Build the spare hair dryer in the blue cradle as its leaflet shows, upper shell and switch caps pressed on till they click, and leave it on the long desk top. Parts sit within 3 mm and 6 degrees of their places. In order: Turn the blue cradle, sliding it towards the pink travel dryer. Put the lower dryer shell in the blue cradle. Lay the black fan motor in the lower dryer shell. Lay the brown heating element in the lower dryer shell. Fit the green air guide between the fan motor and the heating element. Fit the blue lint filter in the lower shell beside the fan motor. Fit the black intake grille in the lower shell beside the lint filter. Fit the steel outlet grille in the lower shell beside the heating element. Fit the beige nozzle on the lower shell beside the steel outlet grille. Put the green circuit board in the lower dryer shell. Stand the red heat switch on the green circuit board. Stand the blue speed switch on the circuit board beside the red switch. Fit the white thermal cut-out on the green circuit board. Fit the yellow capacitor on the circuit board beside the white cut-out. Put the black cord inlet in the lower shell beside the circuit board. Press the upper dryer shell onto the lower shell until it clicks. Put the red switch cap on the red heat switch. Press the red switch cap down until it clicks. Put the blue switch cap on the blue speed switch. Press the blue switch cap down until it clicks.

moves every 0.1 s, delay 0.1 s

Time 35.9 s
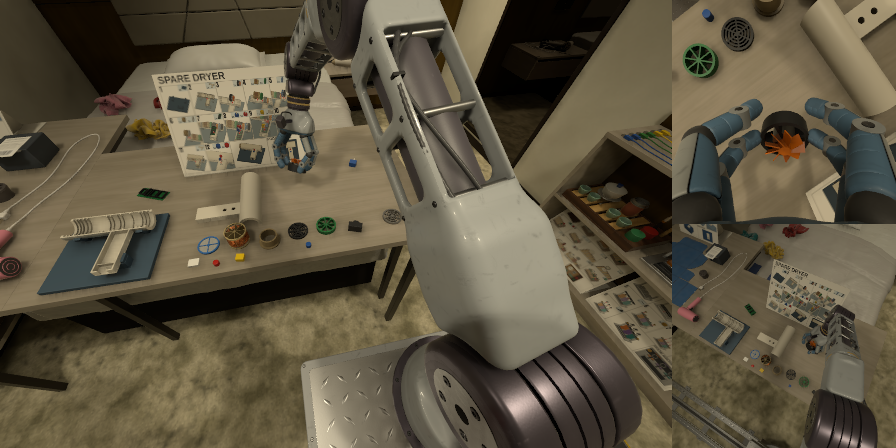C552 R469612393483591463409500542042t519471647i518529647m482533647r482468647e512512338

R448495458484517510500r500523493
R446495461485518510500m500476493r500524493
R444495464486518511500m500475493
R442495467487517512500r500525493
R441495470488517513500m500474493
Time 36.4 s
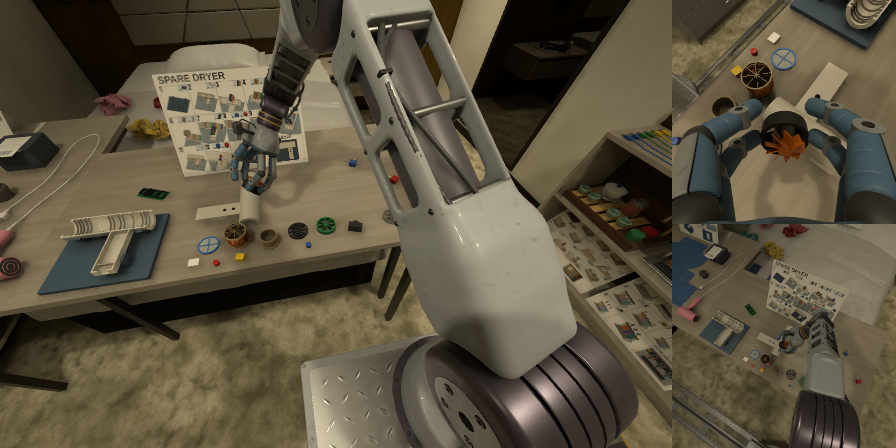C552 R438608370452572450428500570042t519471647i518529647m482533647r482468647e504508332

R439496473489517514500m500473492r500526492
R437495476490517514500
R436496479491517514500m500472492r500527492
R435496482492517515500
R434496485493517515500m500471491r500528491
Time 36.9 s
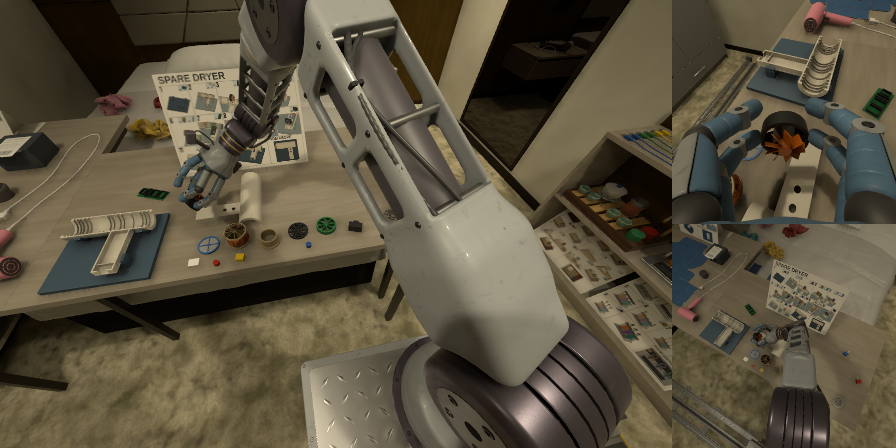C552 R405605358423549458452500588042t519471647i518529647m482533647r482468647e493510327

R434496487494516515500
R433496490495516515500m500470491r500529491
R434498493495516515500m500469490
R441507495496514513500r500530490
R453517497498511510500m500468490
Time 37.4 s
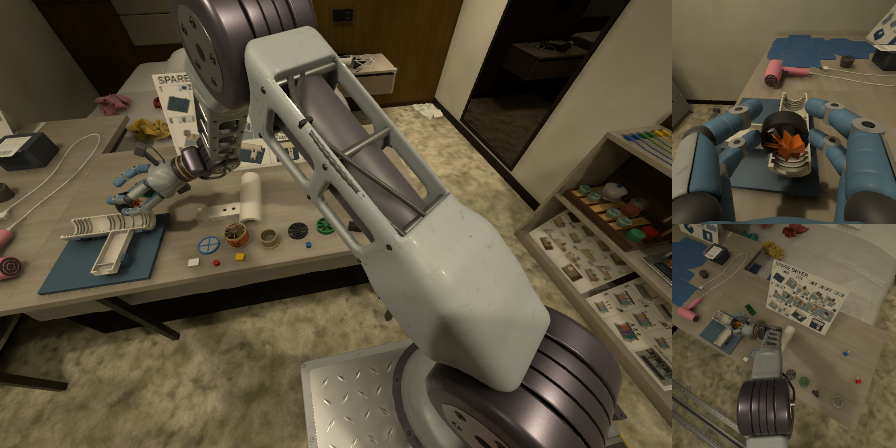C552 R374603353407527475475500597042t519471647i518529647m482533647r482468647e481517322

R472523499499507506500r500531490
R488523500500503503500m500467489
R497515501r500532489
Rm500466489
Rm500466488r500533489
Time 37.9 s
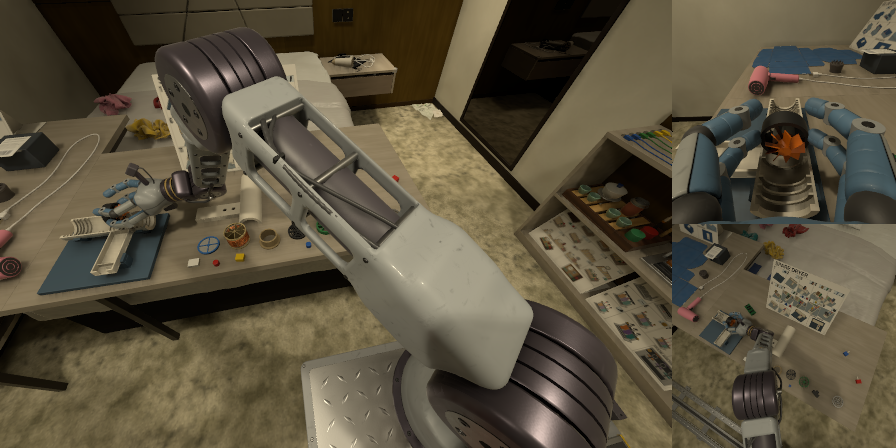C552 R364612353403519483482500598042t519471647i518529647m482532647r482468647e472530321

Rm500465488
Rr500534488
Rm500464487
R500502500r500535488
R500507500499501500500m500463487r500535487
R500508500r500536487
R500506500m500462486
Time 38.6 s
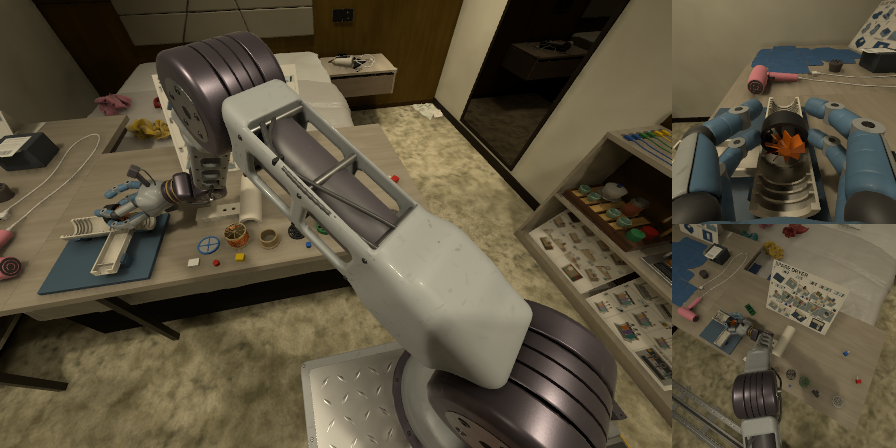C552 R364614353403519483483500599042t519471647i518529647m482532647r482468647e471530321

R500503500r500537487
R500504500r500537486
R500503500m500461485r500538486
R500504500
R500503500r500539485
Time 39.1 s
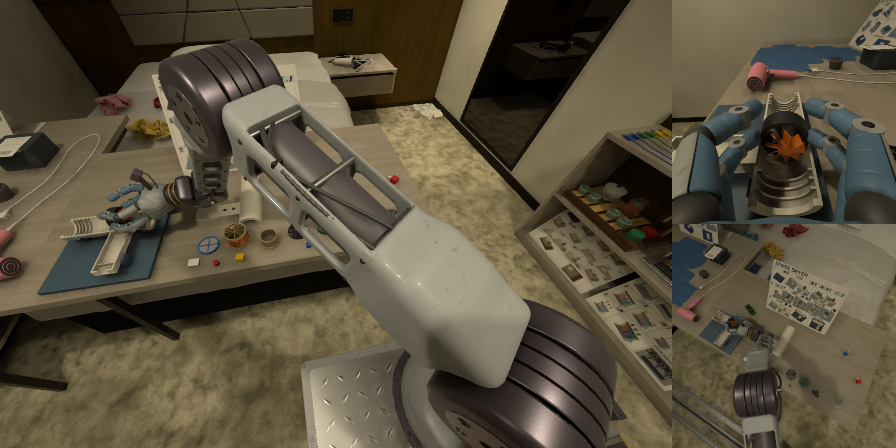C552 R364616353403519483483500599042t519471647i518529647m482532647r482468647e471532321

R500504500
R500504500
R500505500m500460484
R500505500
R500504500r500540484
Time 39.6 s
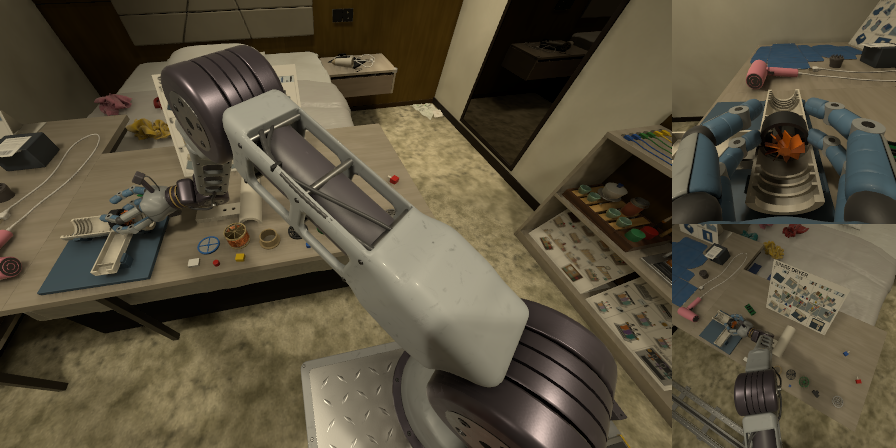C552 R364618353403519483483500599042t519471647i518529647m482532647r482468647e470534322

R500503500
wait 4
R500501500
R500502500
hold
hold
Rt500496500i500504500m500464486r500536486
Rt500492500i500508500m500467488r500533488
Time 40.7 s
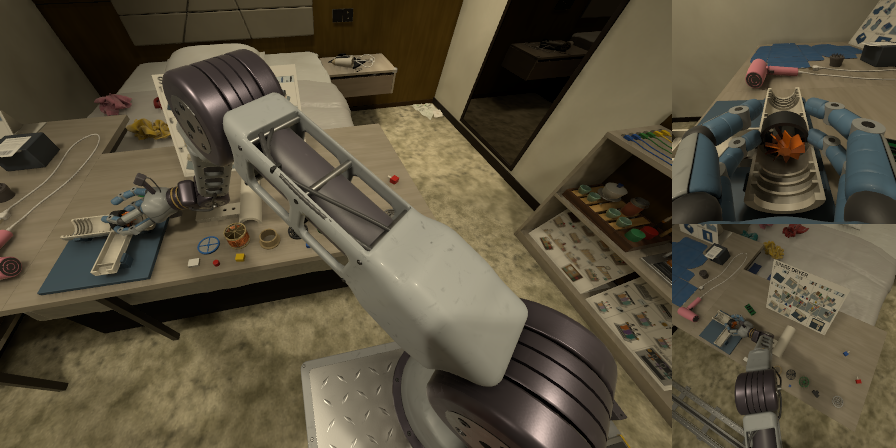C552 R363619353403519483483501599042t519471647i518529647m482532647r482468647e470535322

Rt500489500i500510500m500471489r500529489
Rt500489500i500511500m500476491r500524491
Rm500478492r500522492
Rm500479493r500521493
Rm500481494r500519494
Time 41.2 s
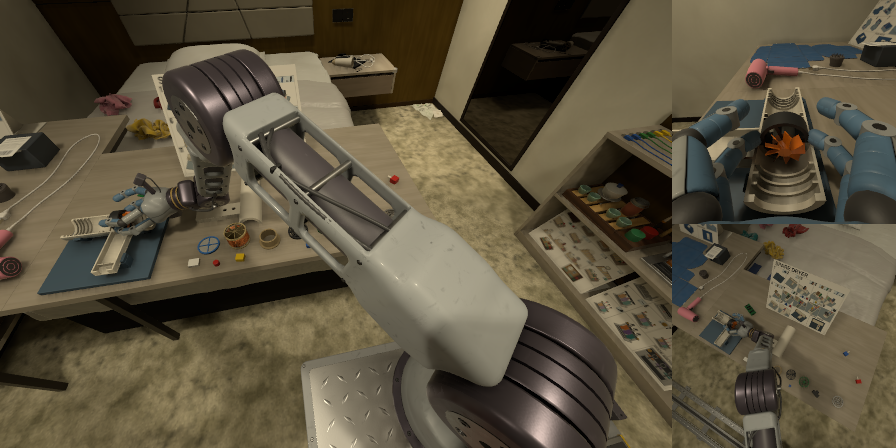C552 R363619353403519483483501599069t519457647i518542647m482533645r482468645e470535322

Rm500483495r500517495
Rm500485496r500515496
Rm500486497r500513497
Rm500488498r500511498
Rm500490498r500509498
Rm500492499r500507499
Rm500493499r500505499
Rm500495500r500504500
Rm500497500r500502500
Rm500498500r500500501
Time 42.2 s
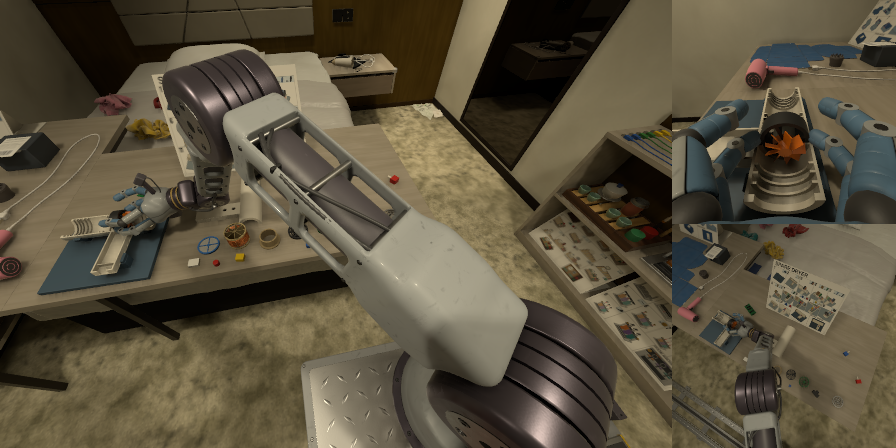C552 R363619353403519483483501599069t519457647i518542647m482534646r482467645e470535322

Rm500499500r500498501
Rm500501500r500496501
Rm500503501r500495501
Rm500505501r500493501
Rm500506501r500493500
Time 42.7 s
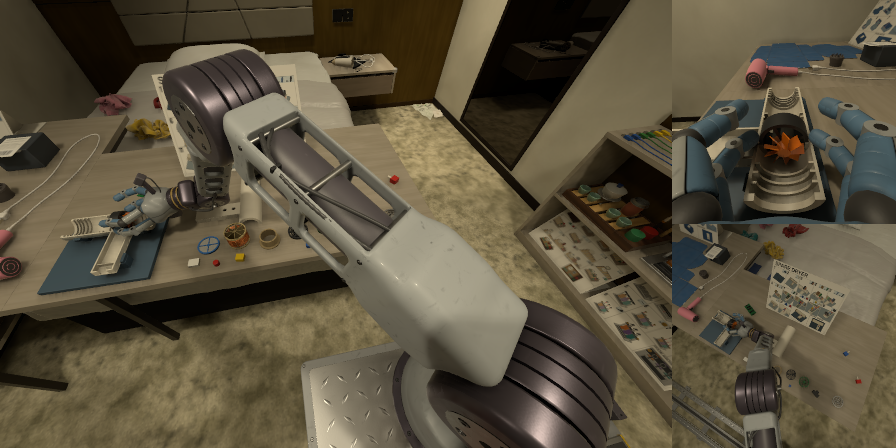C552 R363619353403519483483501599069t519457647i518542647m482536646r482463647e470535322

Rm500505500r500495500
Rm500504500r500495500
Rr500496500
Rm500502500
hold
Rr500499499
hold
R500495500t500501500i500499500m500499500r500500499
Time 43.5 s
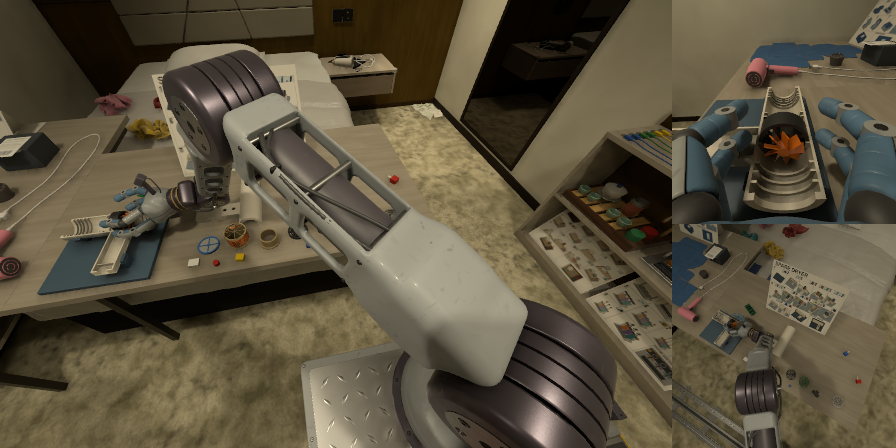C552 R364620353403519483483501599069t519457647i518542647m482543647r482456647e470535322

R501485500501500499500r500502500
R507478498501499494500
R518478497502498486500
R528485496504497479500
R533493495505497475500
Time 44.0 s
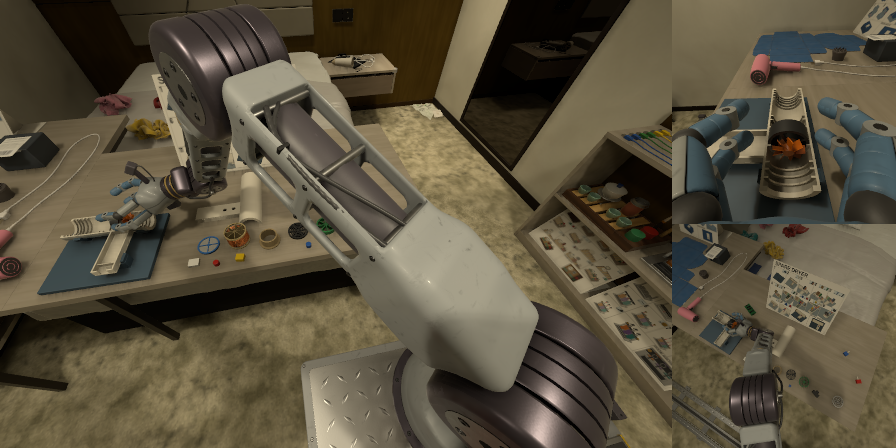C552 R369612352407532482482501598068t519458647i518542647m482542647r482458646e474525320

R534500495506497473500
R532501495506497474500
R528501496505497477500
R525502496505497479500
R524502496505497480500
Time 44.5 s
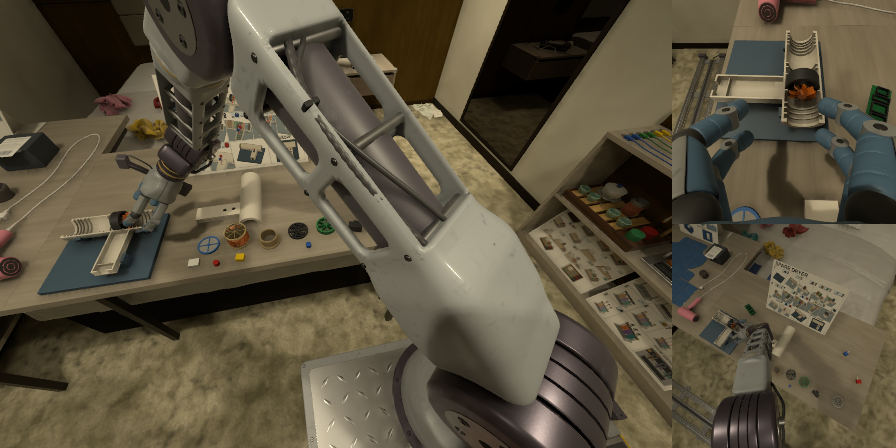C552 R387613349432572483476500597068t519458647i518542647m482542647r482458646e482505312

R524502496505498480500
R524502497505498480500
R523502496505498480500
R524502496505497480500
R526502495506497479500
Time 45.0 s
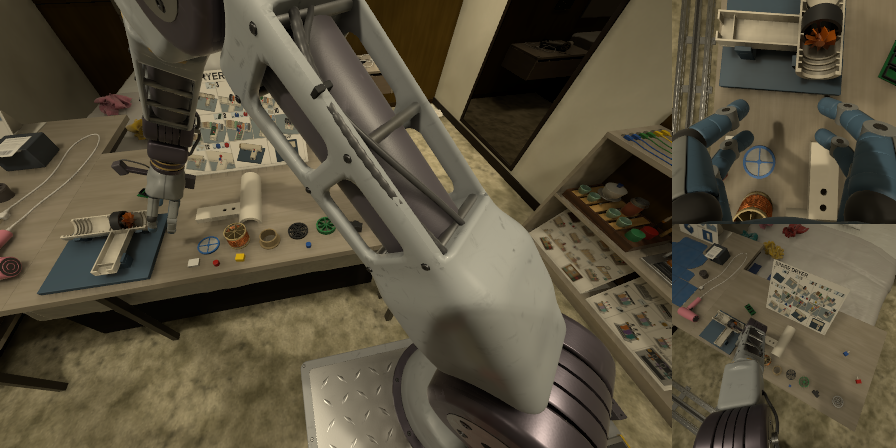C552 R399614348458590488473500596068t519458647i518542647m482542647r482458646e483500307

R529504495507497476500
R531503494508497474500
R534504495509497472500
R536504494510497471500
R535506494510497471500
